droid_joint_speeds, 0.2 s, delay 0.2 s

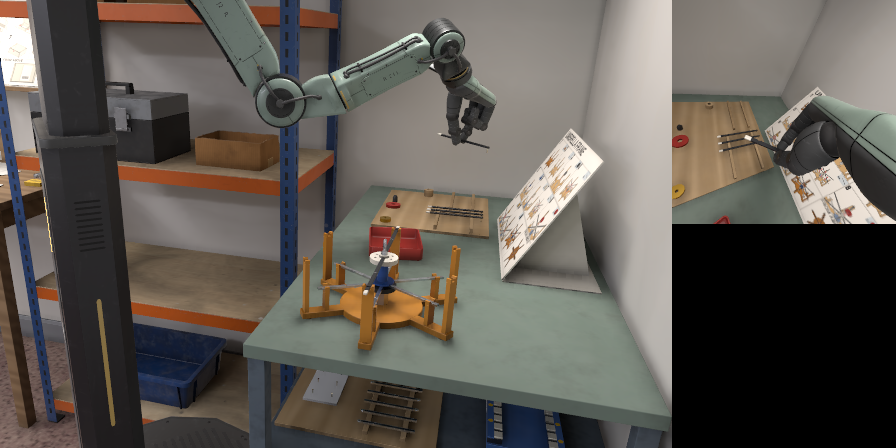R joints 27 25 93 27 -84 -19, 686 -165 255, 6 21 -98, 100 3 7, 0, tips 20 46 148, 22 67 150, 8 54 76, -14 51 67. Torso joints 820. Base. Camera -207 -1142 470, 47 82 -32, 87 -49 3

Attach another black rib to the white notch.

[0.31, -0.26, 0.30, -0.43, 0.13, 0.58, 1.00, 0.000, 0.000, 0.000, 0.000, 0.000, 0.000, 0.000, 0.000, 0.000, 0.000, 0.000, 0.000, 0.000, 0.000, 0.000, 0.00]
